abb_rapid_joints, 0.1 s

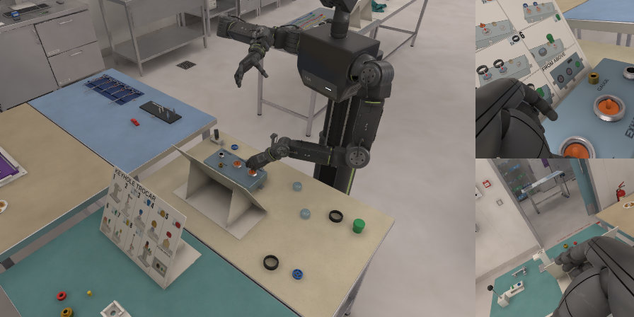R joints 99 56 -79 143 50 -66 147, 440 -44 582, 28 85 -45, 92 -37 -11, 81, tips 13 -10 103, 18 89 104, 3 90 105, -11 90 102, -24 88 86. L joints 13 16 -56 96 14 -45 51, 396 -86 119, -14 -47 -87, -96 29 0, 30, tips 13 -11 105, 13 -69 105, 6 -37 62, -9 -34 55, -18 -33 50. Torso joints 923. Base. Camera 1136 841 1154, -44 -63 -64, -81 59 -2
T_ROB_R: MoveAbsJ [98.9,55.7,-78.8,143.4,49.9,-65.8,147.2], vmax, fine, tool0;
T_ROB_R: g_MoveTo 80.6;
T_ROB_R: Set_thumb [12.5,-10.4,103.3];
T_ROB_R: Set_index [17.8,89.0,104.3];
T_ROB_R: Set_middle [3.3,89.6,105.3];
T_ROB_R: Set_ring [-10.5,89.9,102.2];
T_ROB_R: Set_little [-23.6,87.9,85.8];
T_ROB_L: MoveAbsJ [13.4,15.8,-56.2,95.9,14.1,-44.8,51.3], vmax, fine, tool0;
T_ROB_L: g_MoveTo 29.7;
T_ROB_L: Set_thumb [13.0,-10.6,104.6];
T_ROB_L: Set_index [13.0,-68.8,105.2];
T_ROB_L: Set_middle [5.5,-37.1,61.9];
T_ROB_L: Set_ring [-8.7,-34.3,55.0];
T_ROB_L: Set_little [-17.8,-32.8,49.6];
Set_torso [923.0];
Set_base [0.0,0.0,0.0];

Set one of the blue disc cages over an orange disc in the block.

T_ROB_R: MoveAbsJ [99.0,55.7,-78.8,143.4,49.9,-65.9,147.2], vmax, fine, tool0;
T_ROB_L: MoveAbsJ [10.4,20.9,-51.0,102.7,13.2,-47.4,55.0], vmax, fine, tool0;
T_ROB_L: g_MoveTo 35.9;
T_ROB_L: Set_thumb [13.1,-6.3,104.3];
T_ROB_L: Set_index [13.1,-72.5,105.1];
T_ROB_L: Set_little [-17.8,-32.9,49.2];
Set_base [0.0,-0.1,0.0];
